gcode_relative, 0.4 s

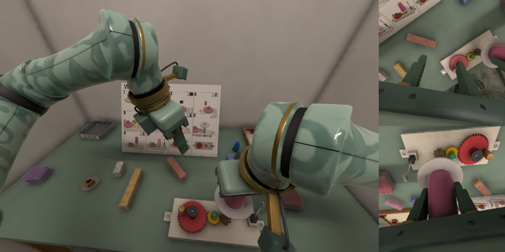R 399 -8 162, 28 12 -95, -42 91 -1, 44. L 434 151 228, 25 -16 -95, -50 -87 1, 55. Base. Head 20 35. Camera 212 31 450, 76 28 -58, 35 -94 0

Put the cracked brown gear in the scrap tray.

T1 G91 G1 X61.4 Y-49.9 Z14.3 A0.4 B-0.6 C-5.3 S33.7
T2 G91 G1 X-14.0 Y-45.2 Z-36.2 A-0.6 B-0.7 C-3.6 S55.0
